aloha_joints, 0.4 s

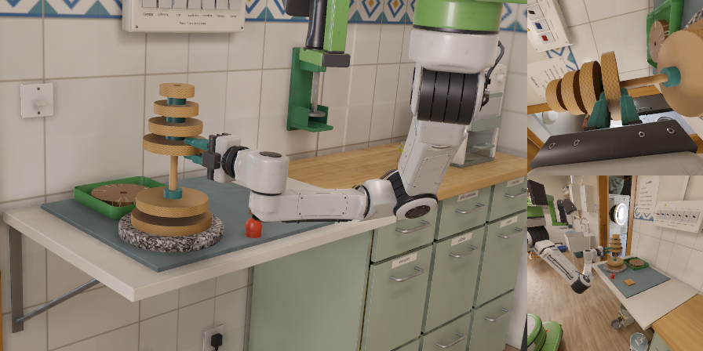R joints 33 47 -113 117 -46 -64 -3, 784 315 227, 89 46 1, 0 1 -100, 21. Torso joints 514. Base. Camera -682 730 586, 90 -36 -26, -35 -93 7
[0.581, 0.829, -1.975, 2.045, -0.807, -1.121, -0.050, 0.23, 0.514, 0.000, 0.000, 0.000]

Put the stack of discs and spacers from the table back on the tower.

[0.628, 0.774, -2.048, 1.918, -0.944, -1.044, 0.077, 0.00, 0.514, 0.000, 0.000, 0.000]
